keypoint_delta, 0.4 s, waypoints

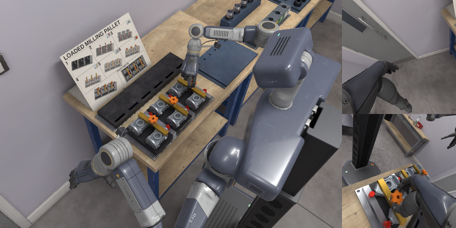R 137 1110 998, 1 100 1, -20 1 -98, 29, tips 15 24 124, 23 68 125, 6 68 125, -10 40 60, -21 39 55. L -211 943 413, 7 99 -13, 97 -10 -24, 96, tips 15 12 123, 21 -106 124, 4 -106 125, -13 -107 122, -28 -104 102. Base. Camera 1215, 3 81 59, 100 -3 0

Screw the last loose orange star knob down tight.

R501501501519499466479499530t503521494i499490498m500489496r500501497l500501498 L500500500 B500500500
